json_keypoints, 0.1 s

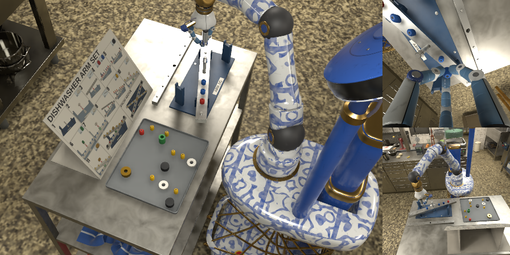R 454 -309 161, 0 1 -100, 54 -84 -1, 11, tips 0 -12 146, 13 7 147, -13 7 147. Base. Camera 82 837 1360, 18 -53 -83, -93 -37 3
{"arm": {"points": [454.1, -310.2, 281.4, 445.3, -295.3, 161.6, 462.1, -321.8, 161.2], "thumb": [0.0, -11.5, 145.5], "index": [12.9, 6.8, 146.8], "middle": [-13.3, 7.1, 146.6]}, "base": [0.0, 0.0, 0.000]}

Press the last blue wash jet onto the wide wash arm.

{"arm": {"points": [451.4, -339.9, 266.2, 445.5, -331.4, 146.2, 457.0, -348.0, 146.2], "thumb": [0.0, 2.6, 137.8], "index": [-9.0, -3.6, 133.7], "middle": [9.7, -1.9, 133.6]}, "base": [-0.1, 0.0, 0.000]}
